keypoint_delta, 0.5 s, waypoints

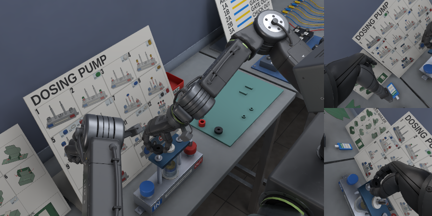R -26 739 676, 0 100 0, -97 0 25, 23, tips 13 20 104, 20 55 105, 5 56 105, -8 36 47, -18 35 43. L -168 632 534, 0 100 0, 65 0 -76, 60, tips 13 11 103, 13 -87 104, 5 -37 62, -9 -34 56, -18 -33 50. Base. Camera 934, -1 66 75, 100 2 0

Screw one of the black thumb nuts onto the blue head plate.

R501508499486499504515499496t502514496i499493498m499492497r500500500l500499501 L500500500497500504503500497t500500500i501498500m500500500r500500500l500500500 B500500500
